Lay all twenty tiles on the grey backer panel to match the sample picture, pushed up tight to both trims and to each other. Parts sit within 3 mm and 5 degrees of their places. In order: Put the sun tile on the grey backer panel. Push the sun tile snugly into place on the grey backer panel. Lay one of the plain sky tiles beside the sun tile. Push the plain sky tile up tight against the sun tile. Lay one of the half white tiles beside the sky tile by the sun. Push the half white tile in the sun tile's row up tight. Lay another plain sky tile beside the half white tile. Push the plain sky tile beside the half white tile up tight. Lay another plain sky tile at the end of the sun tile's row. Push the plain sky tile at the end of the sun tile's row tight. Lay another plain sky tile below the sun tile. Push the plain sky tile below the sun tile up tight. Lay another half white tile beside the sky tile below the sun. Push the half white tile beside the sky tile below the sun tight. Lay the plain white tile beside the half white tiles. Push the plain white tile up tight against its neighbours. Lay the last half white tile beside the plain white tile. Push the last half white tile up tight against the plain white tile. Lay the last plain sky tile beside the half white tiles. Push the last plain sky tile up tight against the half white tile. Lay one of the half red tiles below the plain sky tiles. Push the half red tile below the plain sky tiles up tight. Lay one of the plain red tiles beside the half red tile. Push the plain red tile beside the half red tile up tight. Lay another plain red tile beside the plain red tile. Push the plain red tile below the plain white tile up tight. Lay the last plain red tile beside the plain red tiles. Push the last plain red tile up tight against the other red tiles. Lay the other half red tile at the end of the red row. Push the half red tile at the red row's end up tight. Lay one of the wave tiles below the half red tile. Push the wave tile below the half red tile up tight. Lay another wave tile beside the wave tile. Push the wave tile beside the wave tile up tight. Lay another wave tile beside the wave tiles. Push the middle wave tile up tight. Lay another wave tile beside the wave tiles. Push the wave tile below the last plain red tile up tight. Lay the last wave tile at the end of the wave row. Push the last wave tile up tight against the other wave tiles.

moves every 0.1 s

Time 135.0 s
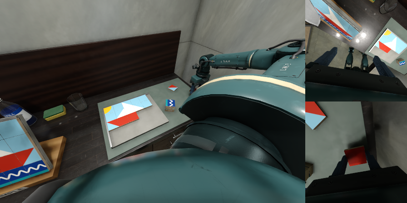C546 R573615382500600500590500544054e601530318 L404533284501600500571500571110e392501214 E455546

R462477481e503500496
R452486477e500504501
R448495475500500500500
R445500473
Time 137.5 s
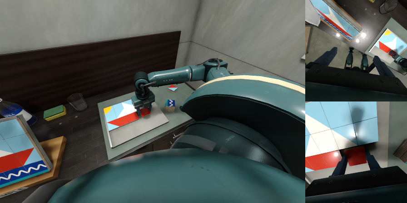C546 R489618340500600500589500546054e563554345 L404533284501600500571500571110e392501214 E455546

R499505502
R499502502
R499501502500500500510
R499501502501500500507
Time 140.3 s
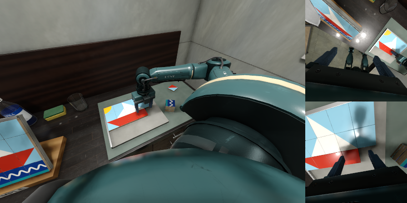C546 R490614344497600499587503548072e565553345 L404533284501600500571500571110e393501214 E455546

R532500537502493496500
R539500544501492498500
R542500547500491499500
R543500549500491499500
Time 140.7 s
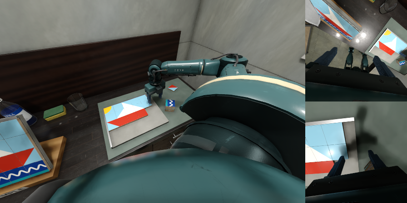C546 R507614364500600500581500559072e575548341 L404533284501600500571500571110e392501214 E455546

R543500549500491499500
R542500549500490500500
R542500548500490500500
R541501547501491500500
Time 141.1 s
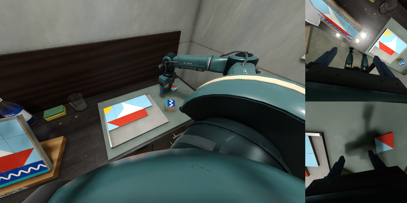C546 R523614384500600499573500569072e581545338 L404533284501600500571500571110e392501214 E455546

R538502544501491500500
R533502538500492500500
R524502528500494500500e492499506
R514501517e494499504
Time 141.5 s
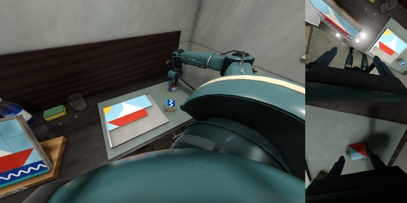C546 R538615401499600500564501577072e578546339 L404533284501600500571500571110e392501214 E455546

R506500508501498499500
hold
hold
hold
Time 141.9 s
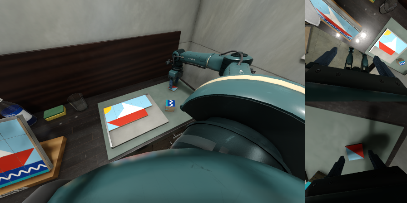C546 R539616402500600500563500577072e578546340 L404533284501600500571500571110e392501214 E455546

hold
R499505500500502500500
R498511499500504500500
R499513499
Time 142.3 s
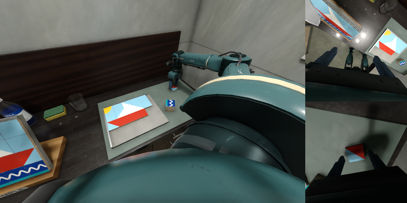C546 R539618402500600500566500575072e577547340 L404533284501600500571500571110e392501214 E455546

R499511499500501500500
R499509499
R500508500
R500505500
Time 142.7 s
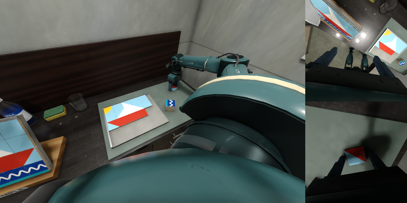C546 R539622402500600500566500575072e576548340 L404533284501600500571500571110e392501214 E455546

R500503500
hold
hold
R500500500500501500473
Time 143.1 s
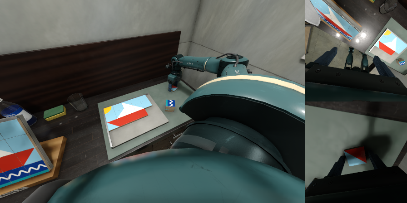C546 R539623402500600500566500575072e576548340 L404533284501600500571500571110e392501214 E455546

hold
hold
hold
hold
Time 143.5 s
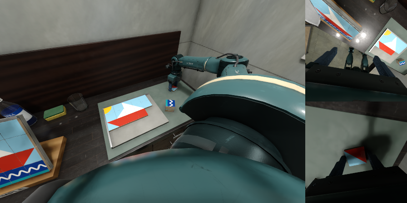C546 R539623402500600500567500574060e576548340 L404533284501600500571500571110e392501214 E455546

hold
hold
hold
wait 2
R500493500
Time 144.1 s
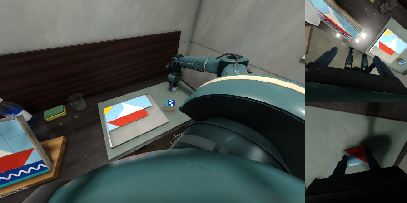C546 R539623402500600500567500574054e576548340 L404533284501600500571500571110e392501214 E455546

R500485499
R497476494500497500500
R491471487500492500500
R483472475500485500500
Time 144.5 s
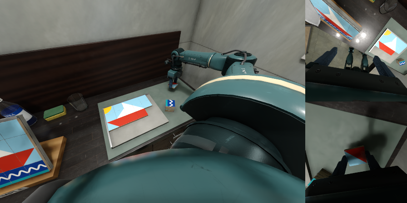C546 R537614399500600500563499578054e579545339 L404533284501600500571500571110e392501214 E455546

R476477463500478500500
R470486454500473500500
R467495450499471500500
R466500448499470500500
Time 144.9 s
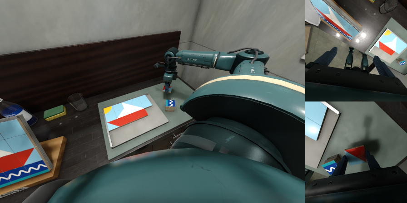C546 R523607377500600501523499597054e584542336 L404533284501600500571500571110e392501214 E455546

R465501447499469500500
R465502447499469500500
R465504447499470500500
R468510452499472500500
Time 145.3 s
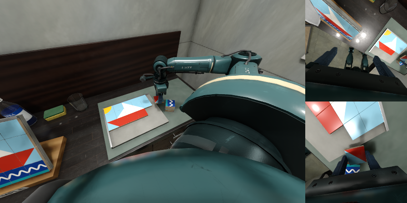C546 R508608354500600500477500597054e582544338 L404533284501600500571500571110e392501214 E455546

R472516458500476500500e481510511
R481516470500483500500
R488512482500489500500
R494507492
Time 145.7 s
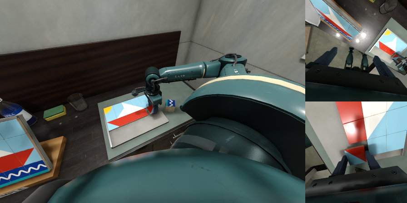C546 R501614342500600500455500589054e575548341 L404533284501600500571500571110e392501214 E455546

R498503498
hold
hold
hold
R500503500
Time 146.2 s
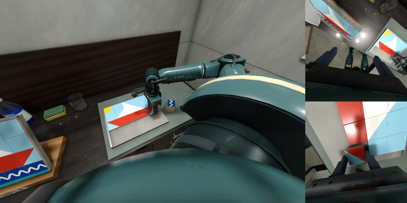C546 R500614342500600500455500589054e574548341 L404533284501600500571500571110e392501214 E455546

R499507499
R498509499
R499509499
R498508499
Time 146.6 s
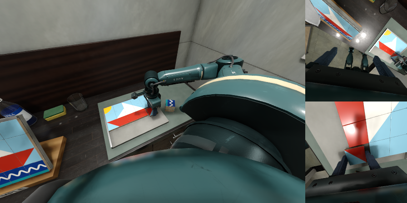C546 R500618341500600500455500589054e574550342 L404533284501600500571500571110e392501214 E455546

R497505499
R497503499
R498504499500501501510
R498504499500501501507
